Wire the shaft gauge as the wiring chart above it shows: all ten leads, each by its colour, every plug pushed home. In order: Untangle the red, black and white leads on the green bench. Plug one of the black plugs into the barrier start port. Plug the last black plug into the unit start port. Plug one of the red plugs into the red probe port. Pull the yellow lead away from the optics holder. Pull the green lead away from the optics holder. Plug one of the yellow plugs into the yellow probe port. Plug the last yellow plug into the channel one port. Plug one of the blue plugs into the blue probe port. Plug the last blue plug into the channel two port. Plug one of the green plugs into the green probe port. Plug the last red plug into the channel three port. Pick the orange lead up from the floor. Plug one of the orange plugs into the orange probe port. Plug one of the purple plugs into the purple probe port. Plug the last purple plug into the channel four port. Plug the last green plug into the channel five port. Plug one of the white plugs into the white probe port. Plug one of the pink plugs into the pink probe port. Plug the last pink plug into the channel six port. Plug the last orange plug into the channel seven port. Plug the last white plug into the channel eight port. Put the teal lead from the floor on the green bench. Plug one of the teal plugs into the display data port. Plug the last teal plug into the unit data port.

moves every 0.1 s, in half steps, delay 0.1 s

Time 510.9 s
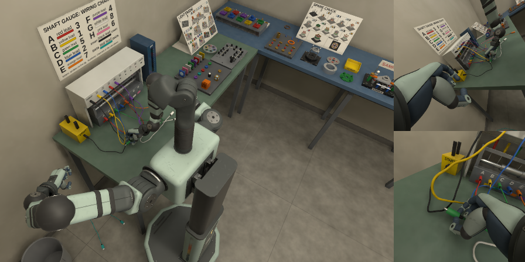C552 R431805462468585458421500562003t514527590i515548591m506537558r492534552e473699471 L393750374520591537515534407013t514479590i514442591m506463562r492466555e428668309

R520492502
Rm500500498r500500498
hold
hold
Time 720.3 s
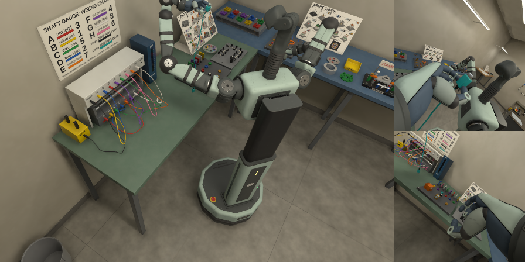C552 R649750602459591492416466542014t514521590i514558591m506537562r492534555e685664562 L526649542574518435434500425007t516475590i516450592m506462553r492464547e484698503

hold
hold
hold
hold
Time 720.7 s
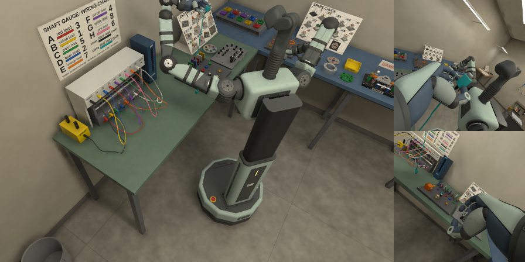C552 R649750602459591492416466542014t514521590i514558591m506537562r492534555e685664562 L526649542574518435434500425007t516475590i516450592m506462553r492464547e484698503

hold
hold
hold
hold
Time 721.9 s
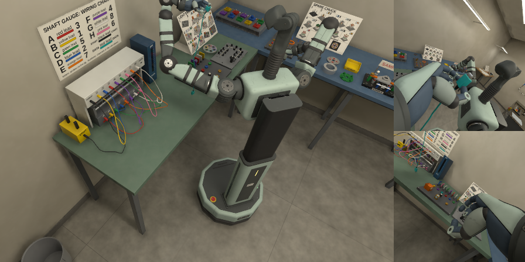C552 R649750602459591492416466542014t514521590i514558591m506537562r492534555e685664562 L526649542574518435434500425007t516475590i516450592m506462553r492464547e484698503

hold
hold
hold
hold
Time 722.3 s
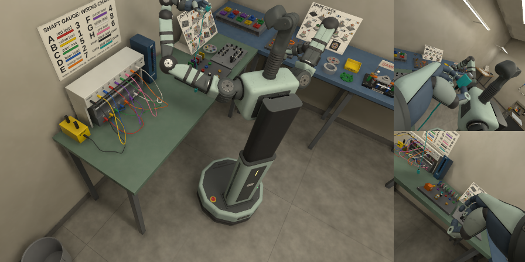C552 R649750602459591492416466542014t514521590i514558591m506537562r492534555e685664562 L526649542574518435434500425007t516475590i516450592m506462553r492464547e484698503

hold
hold
hold
hold
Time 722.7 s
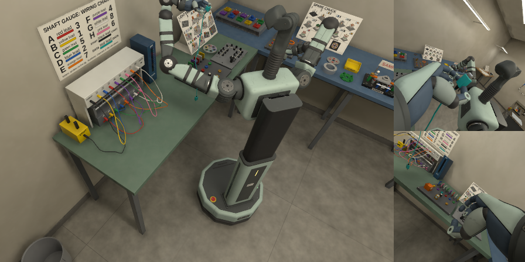C552 R649750602459591492416466542014t514521590i514558591m506537562r492534555e685664562 L526649542574518435434500425007t516475590i516450592m506462553r492464547e484698503

hold
hold
hold
hold
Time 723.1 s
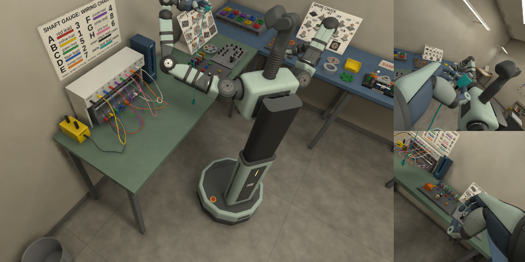C552 R649750602459591492416466542014t514521590i514558591m506537562r492534555e685664562 L526649542574518435434500425007t516475590i516450592m506462553r492464547e484698503

hold
hold
hold
hold
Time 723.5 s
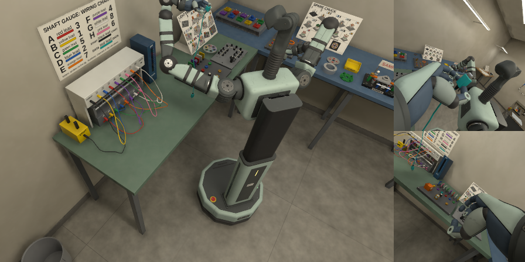C552 R649750602459591492416466542014t514521590i514558591m506537562r492534555e685664562 L526649542574518435434500425007t516475590i516450592m506462553r492464547e484698503

hold
hold
hold
hold
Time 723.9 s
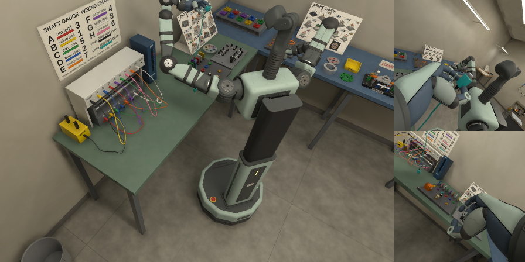C552 R649750602459591492416466542014t514521590i514558591m506537562r492534555e685664562 L526649542574518435434500425007t516475590i516450592m506462553r492464547e484698503

hold
hold
hold
hold
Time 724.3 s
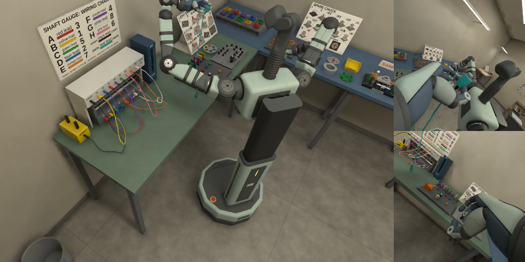C552 R649750602459591492416466542014t514521590i514558591m506537562r492534555e685664562 L526649542574518435434500425007t516475590i516450592m506462553r492464547e484698503

hold
hold
hold
hold
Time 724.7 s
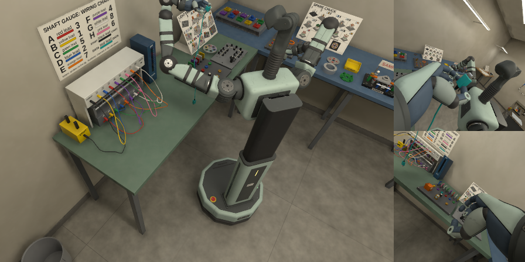C552 R649750602459591492416466542014t514521590i514558591m506537562r492534555e685664562 L526649542574518435434500425007t516475590i516450592m506462553r492464547e484698503

hold
hold
hold
hold
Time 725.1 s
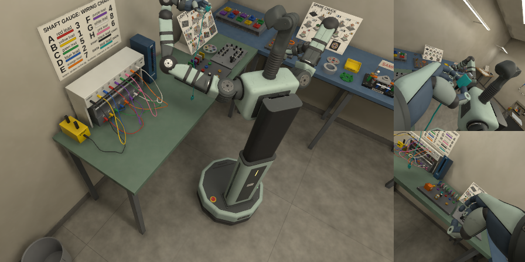C552 R649750602459591492416466542014t514521590i514558591m506537562r492534555e685664562 L526649542574518435434500425007t516475590i516450592m506462553r492464547e484698503

hold
hold
hold
hold
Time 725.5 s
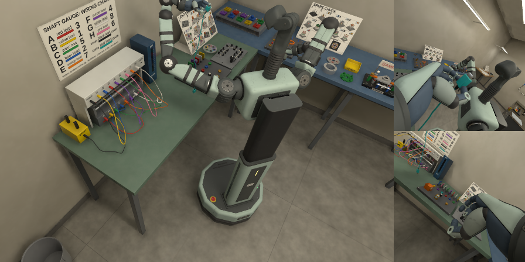C552 R649750602459591492416466542014t514521590i514558591m506537562r492534555e685664562 L526649542574518435434500425007t516475590i516450592m506462553r492464547e484698503

hold
hold
hold
hold
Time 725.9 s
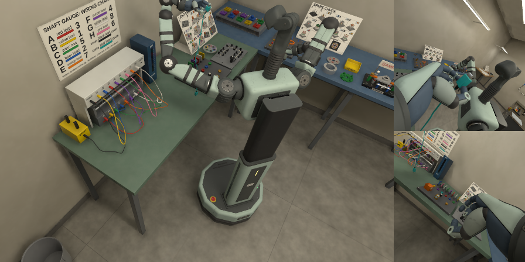C552 R649750602459591492416466542014t514521590i514558591m506537562r492534555e685664562 L526649542574518435434500425007t516475590i516450592m506462553r492464547e484698503

hold
hold
hold
Lt499494498
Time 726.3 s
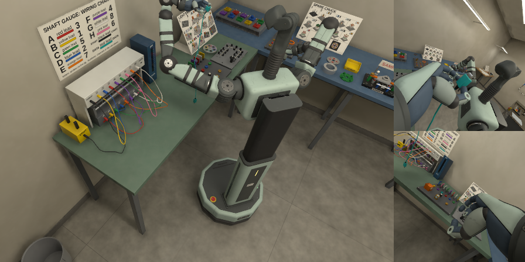C552 R649750602459591492416466542014t514521590i514558591m506537562r492534555e685664562 L526649542574518435434500425007t516475590i516450592m506462553r492464547e484698503

hold
hold
hold
hold
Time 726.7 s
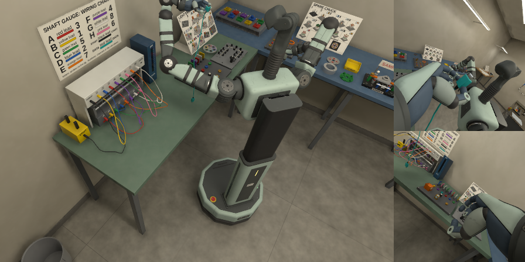C552 R649750602459591492416466542014t514521590i514558591m506537562r492534555e685664562 L526649542574518435434500425007t515475591i516450592m506462553r492464547e484698503

hold
hold
hold
hold
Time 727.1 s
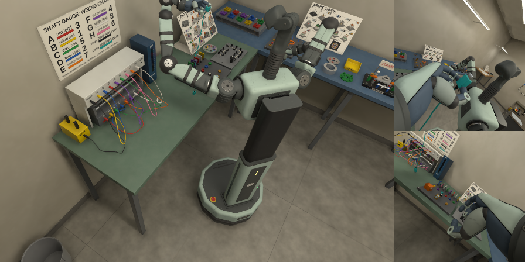C552 R649750602459591492416466542014t514521590i514558591m506537562r492534555e685664562 L526649542574518435434500425007t514475591i516450592m506462553r492464547e484698503

hold
hold
hold
hold
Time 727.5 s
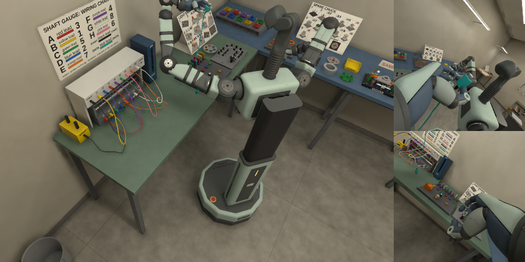C552 R649750602459591492416466542014t514521590i514558591m506537562r492534555e685664562 L526649542574518435434500425007t514475591i516450592m506462553r492464547e484698503

hold
hold
hold
hold
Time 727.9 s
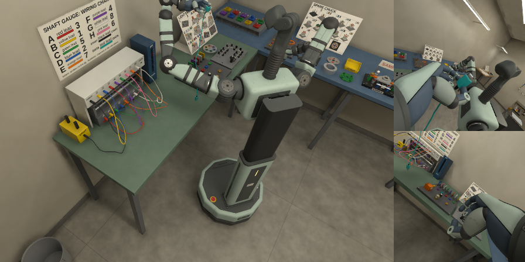C552 R649750602459591492416466542014t514521590i514558591m506537562r492534555e685664562 L526649542574518435434500425007t514475591i516450592m506462553r492464547e484698503

Lt502494497
hold
hold
hold
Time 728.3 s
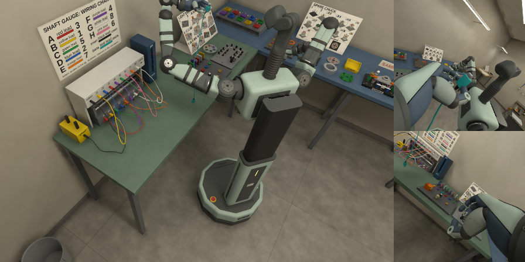C552 R649750602459591492416466542014t514521590i514558591m506537562r492534555e685664562 L526649542574518435434500425007t516475591i516450592m506462553r492464547e484698503

hold
hold
hold
hold
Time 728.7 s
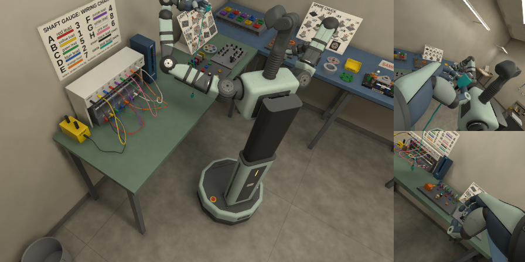C552 R649750602459591492416466542014t514521590i514558591m506537562r492534555e685664562 L526649542574518435434500425007t516475591i516450592m506462553r492464547e484698503

hold
hold
hold
hold
